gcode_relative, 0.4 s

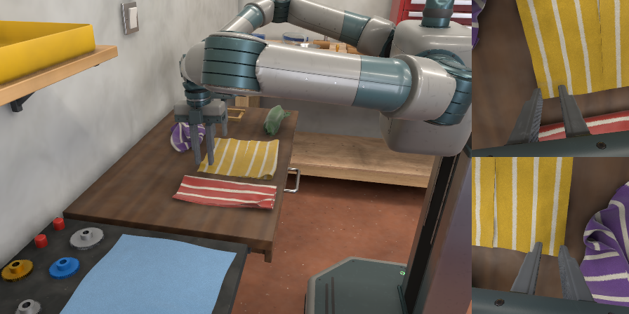R 617 -83 844, -6 1 -100, 100 0 -6, 27. L 607 123 844, -6 1 -100, -100 1 6, 27. Base. Camera 325 1048 1333, 18 -88 -45, -98 -21 1

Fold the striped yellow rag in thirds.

T1 G91 G1 X4.0 Y0.4 Z-2.4 A-0.2 B-0.2 C0.0 S26.6
T2 G91 G1 X3.6 Y0.1 Z-2.4 A-0.2 B-0.4 C0.0 S26.6
